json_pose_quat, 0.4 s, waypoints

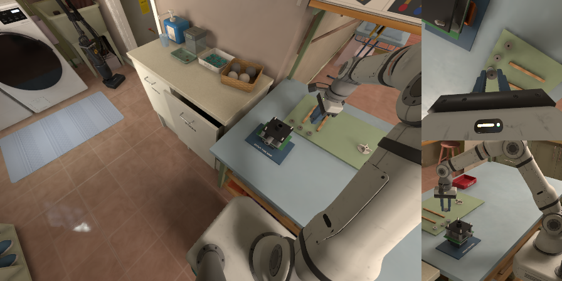R 596 168 116, -1 0 -100, 84 55 -1, 24. Base. Camera -27 197 626, 38 37 -85, 69 -72 0
{"arm": {"position": [0.596, 0.168, 0.116], "rotation": [0.005, -0.475, -0.880, 0.003], "gripper": 0.024}, "base": [0.000, 0.000, 0.000]}

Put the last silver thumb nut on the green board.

{"arm": {"position": [0.647, 0.157, 0.049], "rotation": [0.000, -0.652, -0.758, 0.001], "gripper": 0.020}}
